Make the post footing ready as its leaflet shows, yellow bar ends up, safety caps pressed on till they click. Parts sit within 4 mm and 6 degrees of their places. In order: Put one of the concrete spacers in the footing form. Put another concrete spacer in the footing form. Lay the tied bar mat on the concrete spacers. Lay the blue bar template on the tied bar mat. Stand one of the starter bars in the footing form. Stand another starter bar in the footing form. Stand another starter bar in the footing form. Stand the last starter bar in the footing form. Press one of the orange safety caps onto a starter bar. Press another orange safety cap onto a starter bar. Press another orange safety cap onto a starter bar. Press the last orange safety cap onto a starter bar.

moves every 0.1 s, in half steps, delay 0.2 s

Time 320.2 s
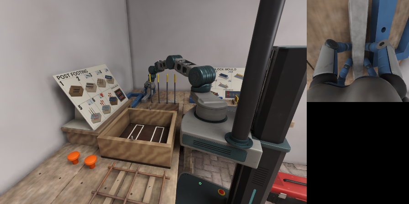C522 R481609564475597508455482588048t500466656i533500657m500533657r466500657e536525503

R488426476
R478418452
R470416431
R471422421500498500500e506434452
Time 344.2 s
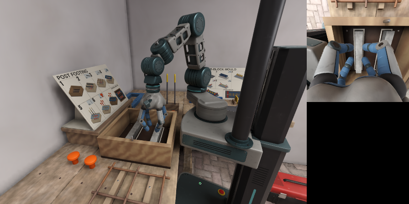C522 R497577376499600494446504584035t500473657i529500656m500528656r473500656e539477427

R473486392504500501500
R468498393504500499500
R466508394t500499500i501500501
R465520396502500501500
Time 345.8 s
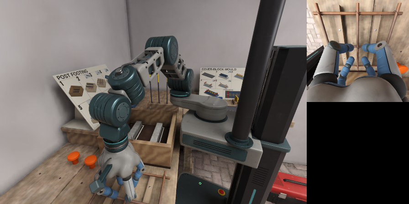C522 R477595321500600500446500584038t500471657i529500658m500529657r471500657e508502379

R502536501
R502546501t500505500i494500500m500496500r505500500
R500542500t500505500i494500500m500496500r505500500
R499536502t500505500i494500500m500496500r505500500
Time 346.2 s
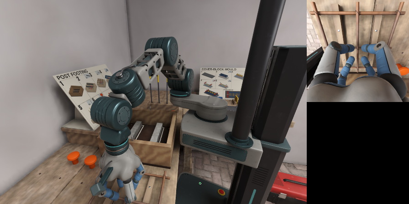C522 R477600321500600500446500584031t500475657i525500658m500526657r474500657e508504378

R499528502t500505500i494500500m500496500r505500500
R499518502t500505500i494500500m500496500r505500500
R500506500t500505500i494500500m500496500r505500500
Rt500505500i494500500m500496500r505500500
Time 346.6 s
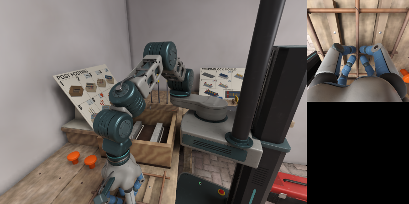C522 R477607321500600500446500584021t500481658i519500658m500521657r480500657e507507376

Rt500500499i500500499m500496500r499500500
Rt500502499i497500499m500499500r502500499
Rt500509496i486500493m500489495r513500494
Rt500517492i475500486m500480488r523500487
Rt500521488i469500480m500472482r530500481
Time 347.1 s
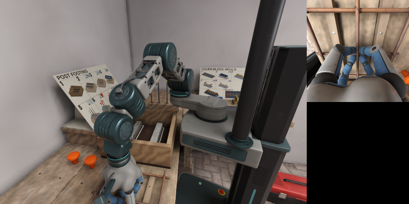C522 R477608321500600500446500584014t500484658i515500658m500518657r483500657e507507376

Rm500474483
hold
Rm500475484
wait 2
R500476500
R500450500
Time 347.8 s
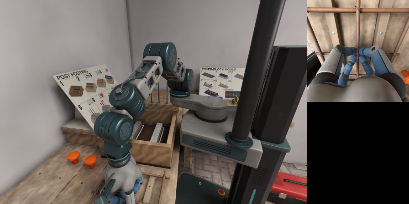C522 R477608321500600500446500584010t500486657i514500657m500515656r485500657e507507376

R501420502
R504402509
R503392520
R506394531e520456545
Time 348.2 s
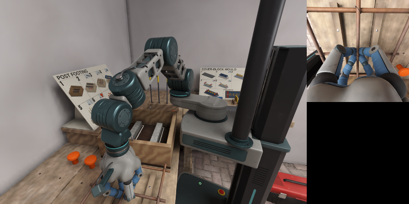C522 R477594322500600500446500584010t500486657i514500657m500515656r485500657e509500380

R509402548e525460557
R511412563
R510424580
R513440591
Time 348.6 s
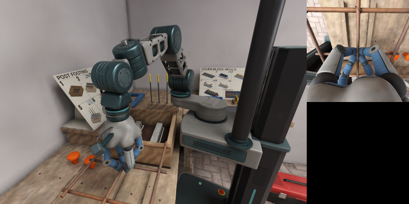C522 R479574331500600500446500584010t500486657i514500657m500515656r485500657e514491392

R513456599
R514468604
R511478605
R511486607
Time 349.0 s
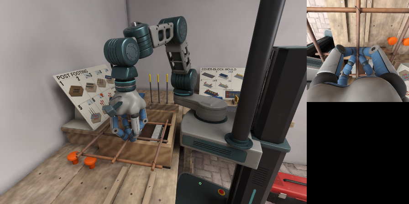C522 R481565351500600500446500584010t500486657i514500657m500515656r485500657e522483409

R508492609
R510498609
R508506609
R507512606t500518489i471499480m500476485r528499482
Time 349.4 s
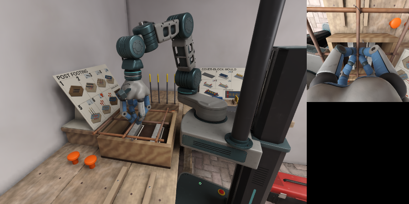C522 R484564377500600500446500584010t500486657i513500657m500515656r485500657e532478424

R504522601
R503532592i470499480r528499482
R502542573i471499480r528499482
R502546552i471499480r528499482
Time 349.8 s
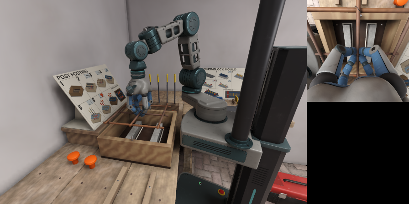C522 R484570397500600500446500584010t500486657i513500657m500515656r485500657e539476433

R501544532i471499480r528499482
R500536515i471499480r528499482
R501520504i471499480r528499482
Ri471499480r528499482
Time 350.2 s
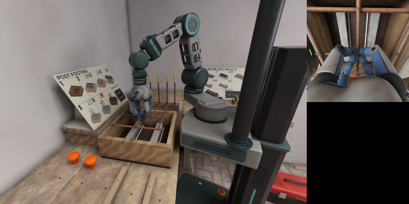C522 R484578403500600500446500584010t500486657i513500657m500515656r485500657e538477434

Ri471498480r528498482
Ri471498480r528498482
Ri471498480r528498482
R501508498502498501500i471498480r528498482
R501530496506498502500i471498480r528498482
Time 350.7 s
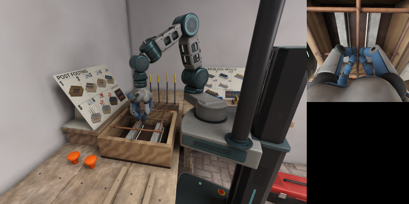C522 R484580403500600500446500584010t500486657i513500657m500515656r485500657e538477434

R500552494506498502500i471498480r528498482
R501564496i470498480r528498482e472524473
R500562500i470498480r528498482
R501554502i470498480r528498482
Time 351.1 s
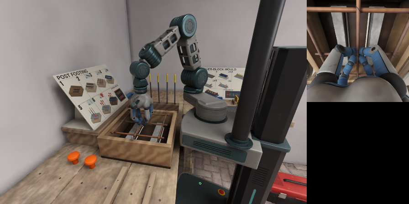C522 R484590402499600504445497584010t500486657i513500657m500515656r485500657e533480429

R500542500i471498480r528498482
R500530500i470498480r528498482
R502516501i470498480r528498482
Ri470498480r528498482
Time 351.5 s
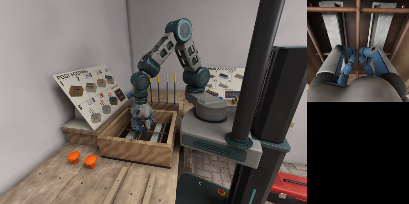C522 R484600402499600503445497584010t500486657i513500657m500515656r485500657e528484426

Ri470498480r528498482
R502498501i470498480r528498482
Ri470498480r528498482
R502500501t500514492i477498485m500481489r522498487
Rt500505498i492499496m500493497r508499496
Rt500499500i501500500m500501500r499500500
Rt500497500i503500500m500503500r497500500
R500502500t500495500i505500500m500505500r495500500
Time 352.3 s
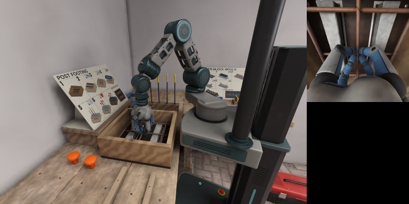C522 R485601402499600503445497584013t500485657i515500658m500517657r483500657e528484426

Rt500491500i510500499m500509500r492500500
Rt500491500i510500499m500510501r491500500
Rt500495500i506500500m500505501r496500500
Rt500499500i501500500m500500501
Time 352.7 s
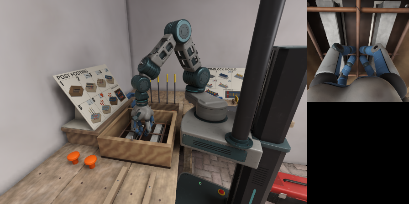C522 R485601402499600503445497584028t500477657i523500657m500524657r476500657e528484426

Rr501500500
Rt500501500
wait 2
R500476500t500487500i513500500m500513500r488500500
R499448502t500475500i525500500m500524500r476500500
R497428512t500475500i526500500m500526500r474500500
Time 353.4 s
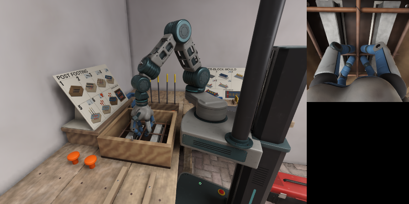C522 R485599402499600503445497584034t500473657i526500657m500526658r474500657e529483427

R493420523502500499500r482500500
R487416546i508500500
R481416565502500499500
R476424585
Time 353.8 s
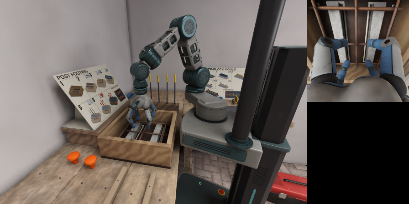C522 R483583407499600504445496584083t500449657i551500657m500551658r449500657e537478433

R475434593502502499500
R474444599505502497500
R475450601
R474458605504500499500
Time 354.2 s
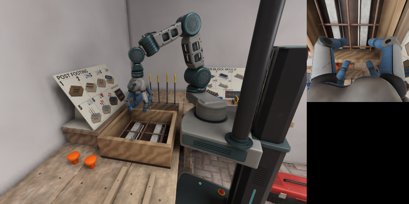C522 R478569426500600505446496584085t500448657i552500658m500552658r448500657e542476440

R475466609504500499500
R475474609504500499500
R474480611504500499500
R476486614504500499500
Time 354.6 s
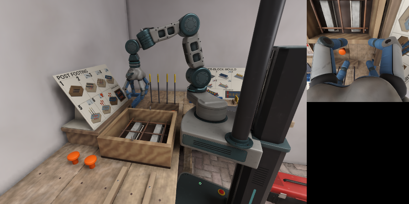C522 R473561449501600507446495584085t500448657i552500658m500552658r448500657e542476445

R478492614504502499500
R478500614504502499500
R478506612506500500500
R478512612e458528536
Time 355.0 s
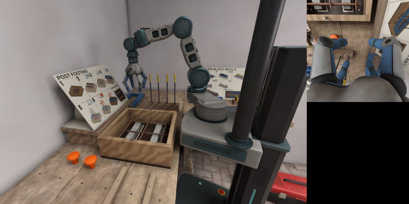C522 R468559476502600509446493584085t500448657i552500658m500552658r448500657e535479450

R478518612504500499500e455534541
R480526613504500499500
R481532611
R482538607504500499500
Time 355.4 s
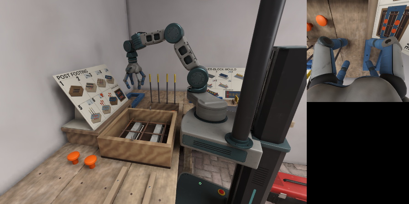C522 R464562496503599511446492584085t500448657i552500658m500552658r448500657e526485459

R482544607
R483550603504500501500
R483556601
R487562596504500501500
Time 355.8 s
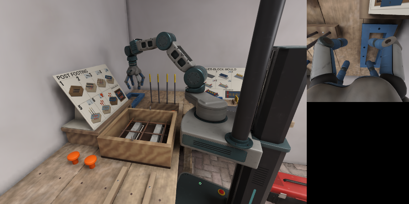C522 R461571519504599512446492584085t500448657i552500658m500552658r448500657e516495470

R487570588
R489570574
R491564560
R493556540
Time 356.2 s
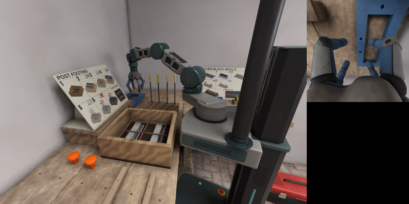C522 R459584537504599513446491584085t500448657i552500658m500552658r448500657e508509480

R494546521
R495526509
hold
hold
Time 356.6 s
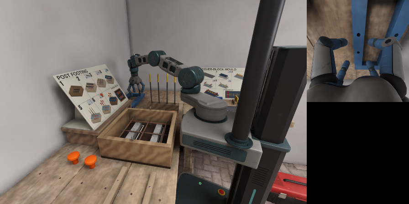C522 R459593543503599513446491583085t500448657i552500658m500552658r448500657e505517484

R500500500
hold
hold
R499522498t500505500i495500500m500495500r505500500
R499546498e502522507
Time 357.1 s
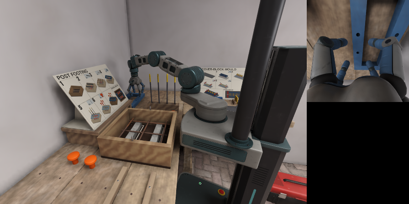C522 R458594543503599514446490583085t500449657i552500658m500552658r448500657e505517484

R499562498t500505500i495500500m500495500r505500500e502530509
R500560500t500505500i495500500m500494500r505500500
R498550499t500505500i495500500m500494500r505500500
R500538500t500505500i495500500m500494500r505500500
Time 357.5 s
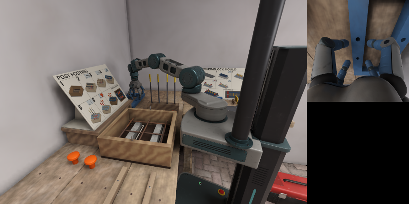C522 R458604543503599513446491583073t500454657i546500658m500547658r453500657e505522485

R500522500t500505500i495500500m500494500r505500500
Rt500505500i495500500m500494500r505500500
Rt500500501i495500500m500494500r505500500
Rt500499500i495500500m500498500r499500500
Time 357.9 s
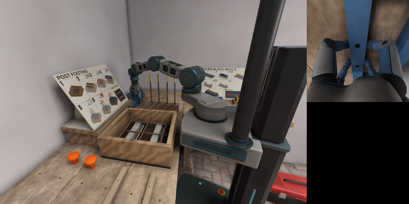C522 R458610543503599514446490583060t500460658i540500658m500539658r459500658e504524486

Rt500508498i489500497m500488497r511500497
Rt500523491i470500487m500468486r532500487
Rt500534483i454500473m500453471r549500472
Rt500536482i451500469m500450467r551500468
Rr550500469
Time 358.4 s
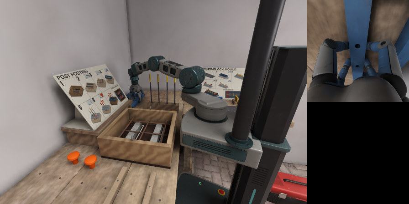C522 R458610543503599514446490583054t500463656i536500657m500536657r462500657e505524486

Rt500534483
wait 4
R502496501
hold
hold
hold
R500472500
R500446500
R500416500503500503500
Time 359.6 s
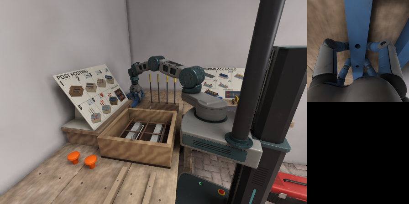C522 R458610543503599514446490583053t500463656i536500657m500535657r462500657e505524486

R502394499505500505500
R509382498507500506500
R515382498509500507500e537436479
R520386497510500509500e545436480
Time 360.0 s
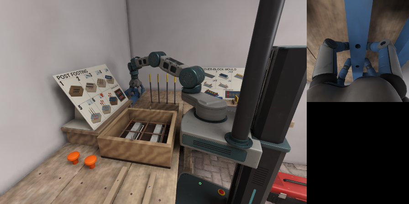C522 R459592543502599515446488583053t500463656i536500657m500535657r462500657e508512483

R526386497510500509500
R531386494510500509500
R534388489512500510500
R542392485512500510500
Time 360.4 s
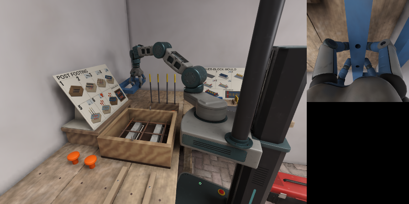C522 R464566542497597523446479582053t500463656i536500657m500535657r462500657e517498477

R547394480512500510500
R549398473512498510500
R554404464510498507500
R559412453510500507500
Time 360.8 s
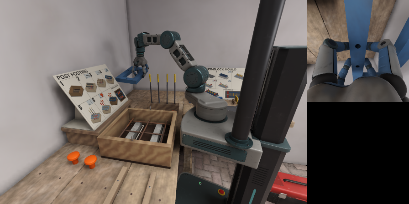C522 R473544539491595531447469579053t500463656i536500657m500535657r462500657e530485469

R561422440510500507500
R562434428509500507500
R561444420507500506500
R553458409505500505500i452499469m499451467r549499469
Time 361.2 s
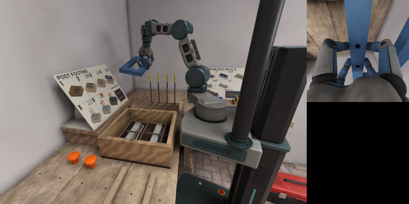C522 R486528527487591538449461576053t500463656i536500657m500535657r462500657e547476456

R548468399503500505500i452499469m499451467r549499469e582490453
R541480393t500533484i452499470m499451468r549499470
R537490392499500504500i452499470m499451468r549499470
R529500390497500503500i452499470m499451468r549499470
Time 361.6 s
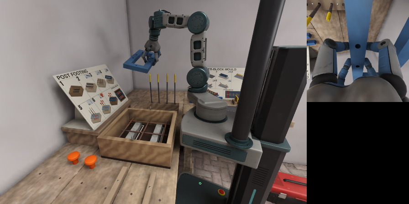C522 R496522510484590541449457575053t500463656i536500657m500535657r462500657e563473446

R524506386495500503500i452498469m499451467r549499469
R520512387493500502500i452498469m499451467r549498469
R515516390491498502500i452498470m499451468r549498470e510508536
R509516405492498500500i452498470m499451468r549498470e505496539
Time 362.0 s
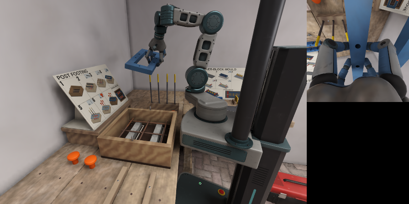C522 R503523484482590539450458576053t500463656i536500657m500535657r462500657e573475446

R509516419492500500500i452498469m499451467r549498469e503488526
R507516425492500500500i452498469m499451467r549498469e503492511
R501522415490500499500i452498469m499451467r549498469e499494504
R500528400488500499500i452498470m499451468r549498470e490498505
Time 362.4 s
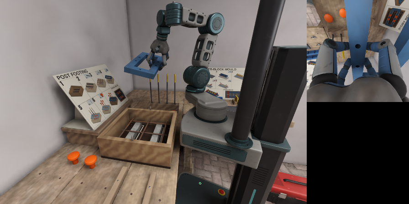C522 R505526469482592535450461577053t500463656i536500657m500535657r462500657e574474452

R502534392487500496500i452498469m499451467r549498469
R498538391485498496500i452498469m499451467r549498469
R494542392485498494500i452498469m499451467r549498469
R493544394486500492500i452498469m499451467r549498469
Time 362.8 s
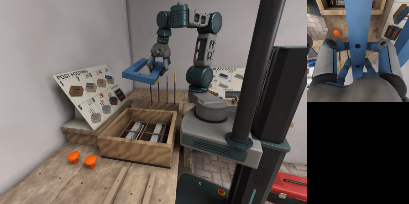C522 R505533448485595527449469580053t500463656i536500657m500535657r462500657e569474453

R490548395488500492500i452498469m499451467r549498469
R490552397488500490500i452498469m499451467r549498469
R489558401491500489500i452498469m499451467r549498469
R490562404493500490500i452498469m499451467r549498469
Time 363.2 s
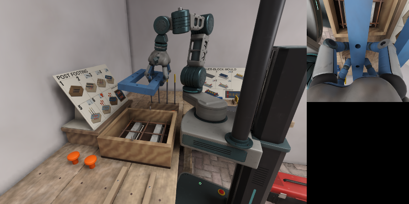C522 R503545424492598518447481583053t500463656i536500657m500535657r462500656e560475454

R489568409495500490500i452498469m499451467r549498469
R490572420494500492500i452498469m498451467r549498469
R491572437496500493500i452498469m498451467r549498469
R493568452497500495500i452498469m498451467r549498469
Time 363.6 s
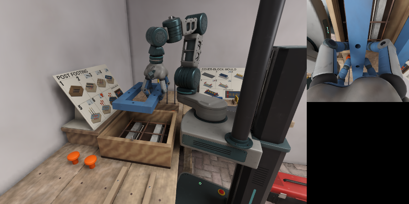C522 R501559406500599515446487583053t500463656i536500657m500535657r462500656e550474444

R496558472i452498469m498451467r549498469
R498546485498500499500i452498469m498451467r549498469
R500526494i452498469m498451467r549498469
Ri452498469m498451467r549498469
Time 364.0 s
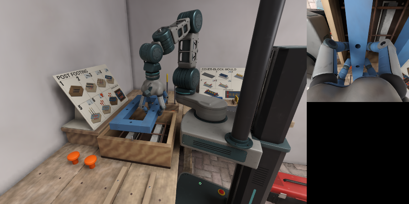C522 R500571400503599514446490583053t500463656i536500657m500535657r462500656e542473436

Ri452498469m498451467r549498469
R500498500i452498469m498451467r549498469
Ri452498469m498451467r549498469
R500500500501500504500i452498469m498451467r549498469
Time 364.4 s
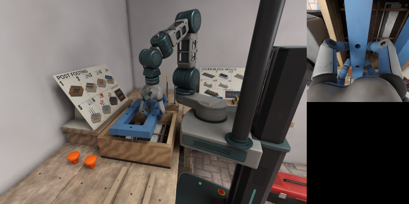C522 R500573399504599513446491584053t500463656i536500657m500535657r462500656e541473435

R501502498i452498469m498451467r549498469
R499506498502500507500i452498469m498451467r549498469
R499508498502498507500i452498469m498451467r549498469
R501508498i452498469m498451467r549498469
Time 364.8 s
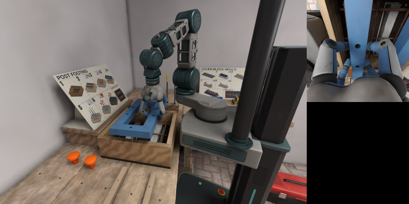C522 R500574399502599514446490584053t500463656i536500657m500535657r462500656e541473435

R500508500i452498469m498451467r549498469
R500508500501500502500i452498469m498451467r549498469
R500508500i452498469m498451467r549498469
R501508498i452498469m498451467r549498469
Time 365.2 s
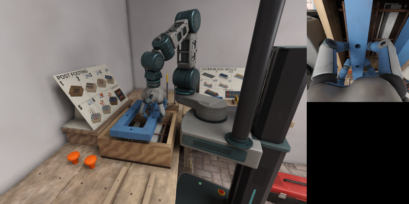C522 R500577399501599514445489583053t500463656i536500657m500535657r462500656e540473434

R501508498i452498469m498451467r549498469
R500510500i452497469m498451467r549498469
R500510500i452497469m498451467r550497469
R500508500i452497469m498451467r550497469
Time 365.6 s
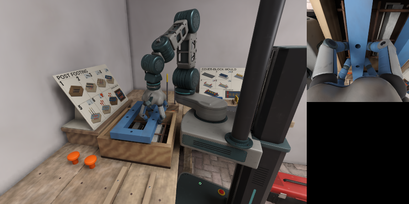C522 R500579399501599514446488583053t500463656i536500657m500535657r462500656e539473433

R500508500i452497469m498451467r550497469
R500508500i452497470m498451468r550497469
R500506500i452497469m498451467r550497469
Ri452497469m498451467r550497469
